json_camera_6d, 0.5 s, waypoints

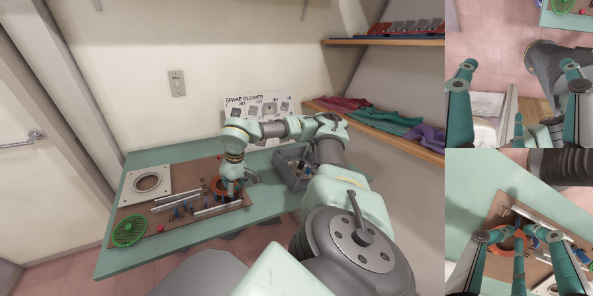R 36 151 549, 0 81 59, -95 18 -25, 18, tips 0 -17 147, 15 9 147, -14 8 147. L -395 172 69, 0 81 59, 58 -48 66, 142, tips 0 82 147, 71 -41 147, -71 -41 147. Base. Head -42 36. Camera 527, 0 -81 -59
{"right": {"position": [0.036, 0.151, 0.549], "rotation": [0.310, 0.561, -0.768, -0.951, 0.179, -0.253], "gripper": 0.018, "thumb": [0.000, -0.017, 0.147], "index": [0.015, 0.009, 0.147], "middle": [-0.014, 0.008, 0.147]}, "left": {"position": [-0.395, 0.172, 0.069], "rotation": [-0.813, -0.342, 0.471, 0.582, -0.476, 0.659], "gripper": 0.142, "thumb": [0.000, 0.082, 0.147], "index": [0.071, -0.041, 0.147], "middle": [-0.071, -0.041, 0.147]}, "base": [0.000, 0.000, 0.000], "head": [-0.731, 0.628]}

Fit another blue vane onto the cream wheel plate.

{"right": {"position": [0.038, 0.172, 0.564], "rotation": [0.293, 0.563, -0.773, -0.956, 0.169, -0.239], "gripper": 0.017, "thumb": [0.000, -0.016, 0.147], "index": [0.015, 0.009, 0.146], "middle": [-0.014, 0.008, 0.147]}, "left": {"position": [-0.395, 0.172, 0.069], "rotation": [-0.809, -0.344, 0.477, 0.588, -0.476, 0.654], "gripper": 0.142, "thumb": [0.000, 0.082, 0.147], "index": [0.071, -0.041, 0.147], "middle": [-0.071, -0.041, 0.147]}, "base": [0.000, 0.000, 0.000], "head": [-0.731, 0.628]}
